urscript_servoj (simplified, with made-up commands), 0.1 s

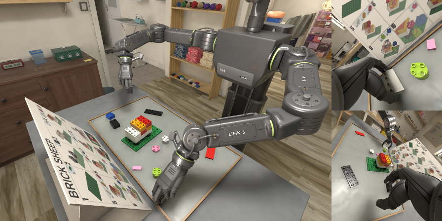R joints 97 67 -99 92 115 -57 -40, 539 -296 139, 0 -1 -100, 54 84 0, 44, tips 13 11 105, 20 68 105, 5 68 105, -8 34 56, -18 33 50. L joints 83 29 -98 68 56 -53 60, 686 168 27, 0 0 -100, -100 -9 0, 61, tips 12 -1 104, 20 -75 105, 5 -76 105, -8 -34 56, -18 -32 50. Torso joints 715. Base. Camera 864 376 535, -52 -62 -59, -77 63 1
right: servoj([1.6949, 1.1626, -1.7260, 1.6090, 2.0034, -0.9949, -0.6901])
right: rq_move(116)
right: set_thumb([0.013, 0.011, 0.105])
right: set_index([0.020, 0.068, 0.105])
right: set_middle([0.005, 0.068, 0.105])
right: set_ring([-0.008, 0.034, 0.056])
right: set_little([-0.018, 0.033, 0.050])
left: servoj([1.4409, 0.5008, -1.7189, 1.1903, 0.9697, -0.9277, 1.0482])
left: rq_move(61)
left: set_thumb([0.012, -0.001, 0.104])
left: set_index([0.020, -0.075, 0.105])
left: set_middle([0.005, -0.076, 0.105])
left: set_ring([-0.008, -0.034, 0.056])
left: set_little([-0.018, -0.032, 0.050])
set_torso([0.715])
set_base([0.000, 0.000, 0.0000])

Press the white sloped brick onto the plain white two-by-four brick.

right: set_thumb([0.013, 0.011, 0.104])
right: set_index([0.020, 0.067, 0.105])
right: set_middle([0.005, 0.067, 0.105])
right: set_little([-0.018, 0.032, 0.050])
left: servoj([1.4552, 0.5091, -1.7151, 1.2163, 0.9697, -0.9538, 1.0625])
left: rq_move(115)
left: set_thumb([0.013, -0.020, 0.103])
left: set_index([0.019, -0.069, 0.105])
left: set_middle([0.005, -0.069, 0.104])
left: set_ring([-0.008, -0.034, 0.054])
left: set_little([-0.017, -0.032, 0.048])
set_base([0.000, 0.000, 0.0005])
